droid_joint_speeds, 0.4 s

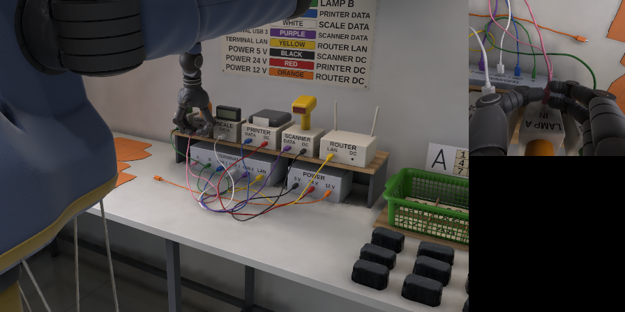R joints 96 17 -108 90 -70 -1 73, 828 23 152, 12 3 -99, -1 100 3, 5, tips 0 -15 158, 15 12 159, -15 12 160. Torso joints 779. Base. Camera -550 -763 662, 85 39 -35, 42 -91 0

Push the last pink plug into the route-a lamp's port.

[0.00, 0.00, 0.00, -0.03, 0.00, 0.01, -0.02, 1.00, 0.000, 0.000, 0.000, 0.000, 0.000, 0.000, 0.000, 0.000, 0.000, 0.000, 0.000, 0.000, 0.000]
